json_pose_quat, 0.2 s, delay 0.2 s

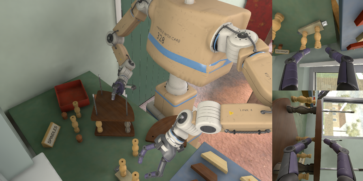R 395 -37 137, 71 70 0, 0 0 100, 34, tips 0 -25 146, 0 25 147. L 471 324 143, 63 -14 -77, 22 98 0, 42, tips 0 30 146, 0 -29 147. Base. Camera 687 590 802, -42 -62 -66, -83 56 0
{"right": {"position": [0.395, -0.037, 0.137], "rotation": [0.271, 0.273, 0.654, 0.652], "gripper": 0.034, "thumb": [0.000, -0.025, 0.146], "index": [0.000, 0.025, 0.147]}, "left": {"position": [0.471, 0.324, 0.143], "rotation": [0.340, 0.104, 0.934, -0.036], "gripper": 0.042, "thumb": [0.000, 0.030, 0.146], "index": [0.000, -0.029, 0.147]}, "base": [0.000, 0.000, 0.000]}

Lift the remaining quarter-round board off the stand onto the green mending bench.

{"right": {"position": [0.394, -0.037, 0.137], "gripper": 0.026, "thumb": [0.000, -0.021, 0.146], "index": [0.000, 0.020, 0.147]}, "left": {"position": [0.471, 0.325, 0.143], "index": [0.000, -0.028, 0.147]}}
